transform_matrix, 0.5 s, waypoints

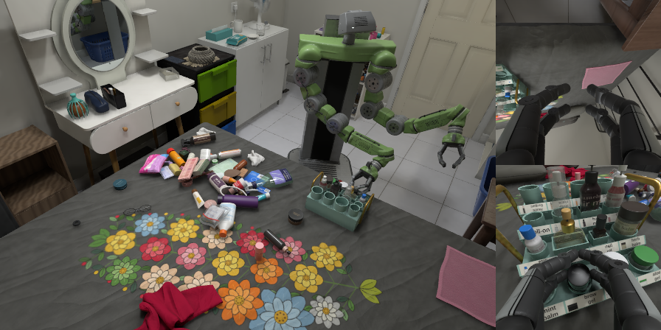R 549 100 55, 62 -61 -50, -70 -71 0, 0, tips 18 -6 146, 18 7 146, -18 25 147, -18 -24 147. L 532 496 252, 69 -13 -71, 40 88 24, 24, tips 18 20 147, 18 -20 147, -18 -20 147, -18 20 147. Base. Camera 1845 -334 1163, -78 -8 -62, -12 99 3
right matrix: 0.351 -0.702 0.620 0.549 -0.352 -0.712 -0.607 0.100 0.868 -0.005 -0.497 0.055; gripper: 0.000; thumb: 0.018 -0.006 0.146; index: 0.018 0.007 0.146; middle: -0.018 0.025 0.147; ring: -0.018 -0.024 0.147
left matrix: -0.595 0.404 0.695 0.532 0.452 0.883 -0.126 0.496 -0.664 0.240 -0.708 0.252; gripper: 0.024; thumb: 0.018 0.020 0.147; index: 0.018 -0.020 0.147; middle: -0.018 -0.020 0.147; ring: -0.018 0.020 0.147
base: 0.000 0.000 0.000

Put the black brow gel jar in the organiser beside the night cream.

right matrix: 0.357 -0.702 0.616 0.548 -0.356 -0.712 -0.605 0.100 0.863 -0.003 -0.504 0.052; thumb: 0.018 -0.004 0.145; index: 0.018 0.003 0.144; middle: -0.018 0.020 0.146; ring: -0.018 -0.019 0.145
left matrix: -0.595 0.404 0.695 0.532 0.452 0.883 -0.126 0.496 -0.665 0.239 -0.708 0.252; middle: -0.018 -0.019 0.147
